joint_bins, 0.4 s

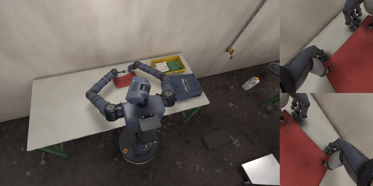R joints 63 22 -68 75 51 -67 26, 640 -68 831, -12 -6 -99, 90 41 -13, 25, tips 15 26 124, 21 66 125, 4 67 125, -13 67 122, -28 68 109. L joints 63 30 -73 89 44 -74 53, 608 112 831, -13 1 -99, -99 7 13, 26, tips 15 -26 125, 21 -67 126, 4 -67 125, -12 -67 122, -28 -69 109. Torso joints 660. Base. Camera -368 184 2170, 47 -18 -87, -28 -96 5

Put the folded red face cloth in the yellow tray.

126 129 129 131 123 135 131 112 128 125 128 128 132 128 128 132 128 128 131 128 128 132 128 127 129 128 131 120 132 133 112 128 132 128 128 125 128 128 124 128 128 124 128 128 125 128 128 128 128 128
